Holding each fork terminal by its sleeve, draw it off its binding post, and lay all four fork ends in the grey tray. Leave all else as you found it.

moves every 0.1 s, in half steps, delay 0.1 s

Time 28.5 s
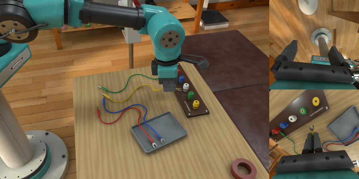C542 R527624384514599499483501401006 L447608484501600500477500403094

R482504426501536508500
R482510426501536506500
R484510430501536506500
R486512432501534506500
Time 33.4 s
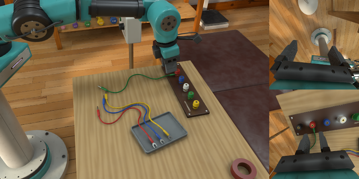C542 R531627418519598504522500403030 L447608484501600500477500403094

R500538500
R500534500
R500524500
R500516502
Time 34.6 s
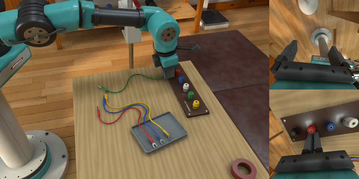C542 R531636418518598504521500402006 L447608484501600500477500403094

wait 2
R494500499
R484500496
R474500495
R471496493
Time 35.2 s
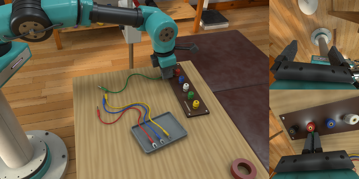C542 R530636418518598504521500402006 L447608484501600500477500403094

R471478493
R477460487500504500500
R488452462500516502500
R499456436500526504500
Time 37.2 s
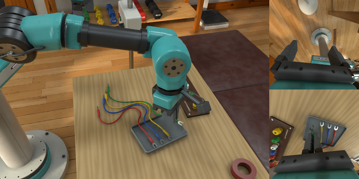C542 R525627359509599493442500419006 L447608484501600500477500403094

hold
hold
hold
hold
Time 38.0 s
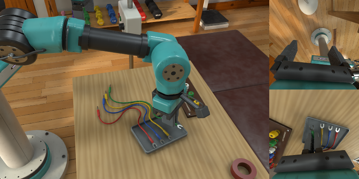C542 R525631359509599493441500419006 L447608484501600500477500403094

R500526500
R502516500500500500510
R500508500500500500509
hold
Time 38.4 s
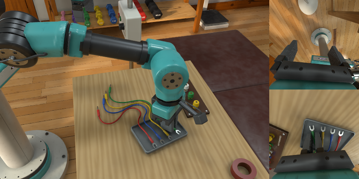C542 R525637358509599493441499419010 L447608484501600500477500403094

hold
hold
hold
R500486500
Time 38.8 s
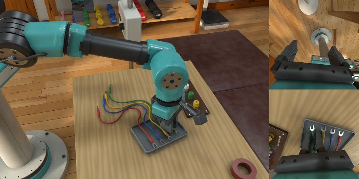C542 R525637359509599493441500419015 L447608484501600500477500403094

R500468500500500500506
R494442501502500500500
R483424504502500502540
R469416505504500504540
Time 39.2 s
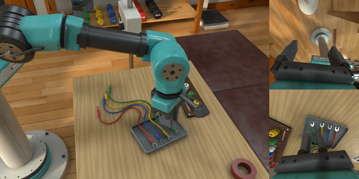C542 R524628359509599494441500419025 L447608484501600500477500403094

R459426505505500507500
R465444504
R477464503502500504500
R490484501
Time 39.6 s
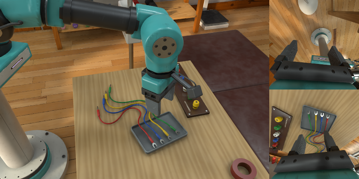C542 R517613360506600496441500419060 L447608484501600500477500403094

hold
hold
hold
hold
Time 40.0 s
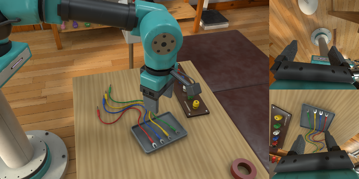C542 R516612360505600496441500419061 L447608484501600500477500403094

hold
hold
hold
hold
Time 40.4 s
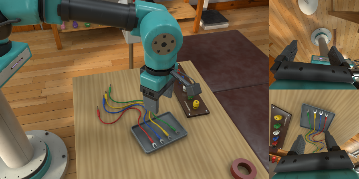C542 R516612360504600496441500419061 L447608484501600500477500403094

done
